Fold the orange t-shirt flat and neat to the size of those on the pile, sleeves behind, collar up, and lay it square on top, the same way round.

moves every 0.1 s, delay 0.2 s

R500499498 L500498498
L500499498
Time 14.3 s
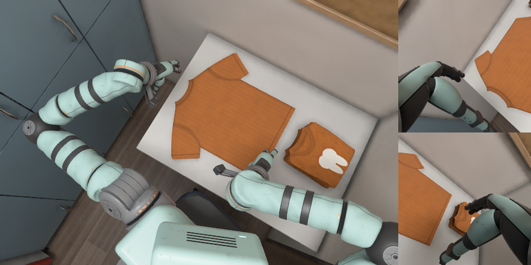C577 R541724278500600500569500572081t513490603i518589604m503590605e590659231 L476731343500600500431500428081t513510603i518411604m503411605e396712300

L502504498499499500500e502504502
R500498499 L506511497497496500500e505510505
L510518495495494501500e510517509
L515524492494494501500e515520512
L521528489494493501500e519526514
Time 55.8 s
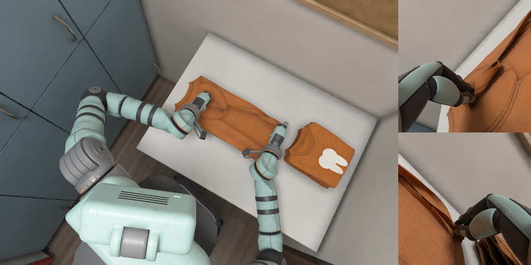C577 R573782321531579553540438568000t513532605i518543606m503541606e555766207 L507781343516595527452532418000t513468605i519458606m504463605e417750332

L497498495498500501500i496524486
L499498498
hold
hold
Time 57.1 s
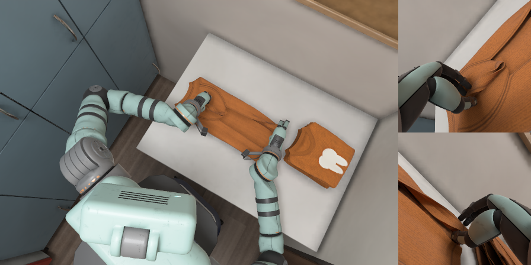C577 R572781318529581551541441570030t513519604i518561605m504560605e557765205 L505781340504600507450508414022t513478604i518442605m503445605e419749334

R496492492495498502500 L497499492490500506500
R496491492494497502500 L496499491490500505500
R496490493493496502500 L495498490491500505500m500501500
R496490493492496503500 L493498487493500505500
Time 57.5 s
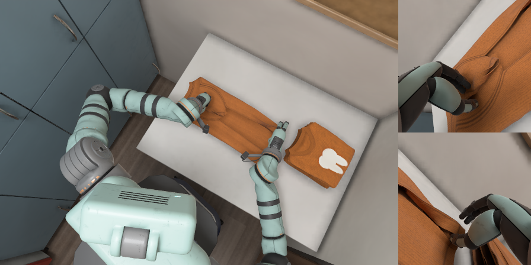C577 R570778315526585546541448575031t513518604i518561605m504561605e560763204 L504781337496600492450491414023t513478604i518443605m503443605e421749334

R497490492492496503500 L492498485494500503500
R498489492492495502500 L494498487495500502500
R497489493492495503500 L495497490497501502500
R498490493492495503500 L497494493499503501500
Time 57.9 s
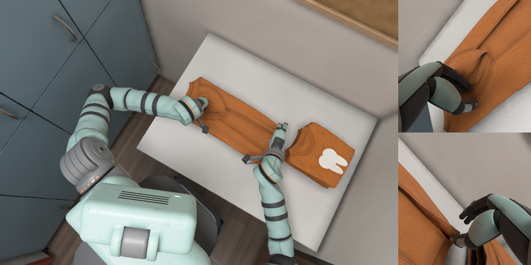C577 R568774312520591537538458583031t513518604i518561605m504561605e565760205 L501781331490598482451479416022t513478604i518443605m503444605e422748335

R498490494492495502500 L499491494500504499500
R498490494492496502500 L499488495501504498500
R498490494493496503500 L500486496502504498500
R499491495494496502500 L500484496502504498500
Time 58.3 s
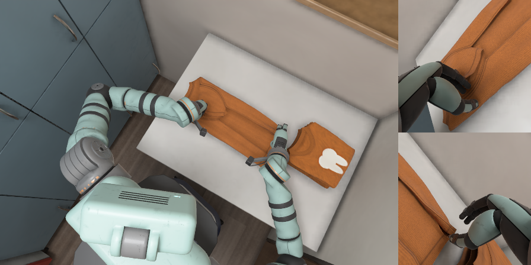C577 R567771309514595526532470590031t513518604i518561605m504561605e570755207 L500779328489598481447478418022t513478604i518443605m503444605e421747336

R500492496494497502500 L500483496501503499500
R499492496494497502500 L501484497501503499500
R499493496495497502500 L501485497501503499500
R500493497496498501500 L500486498500502499500
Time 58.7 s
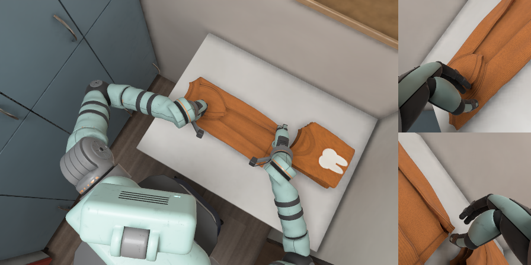C577 R567767307509598518528481594031t513518604i518561605m504561605e573751209 L500772327490598484442481421022t513478604i518443605m503444605e422744338

R500494498497498501500 L500488498500502499500
hold
L500497499
hold
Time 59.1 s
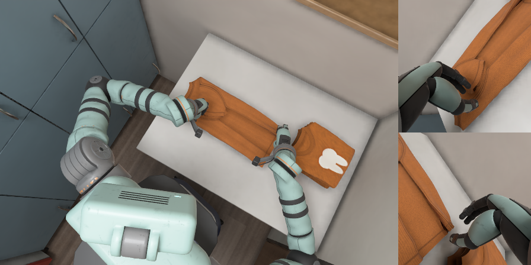C577 R567765306507599512525486596031t513518604i518561605m504561605e575749210 L500767326491598485439483423022t513478604i518443605m503444605e423742340

hold
hold
R499500497498498500500
R497504493492491499500e499500502
R493509487487481499500e494505504
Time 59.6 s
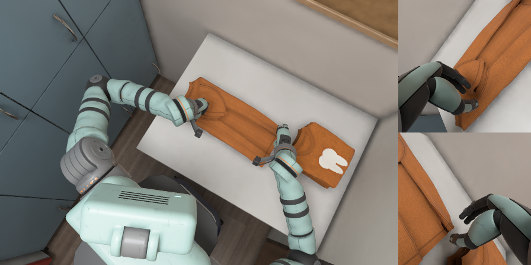C577 R566766305507599511524488596031t513518604i518561605m504561605e575749210 L500767326491598485439483423022t513478604i518443605m503444605e423742340

R489511482485470500500e492508504
R485509479486461502500e491509505
R483504478490454504500e490508506
R483499480497452505500e489508507
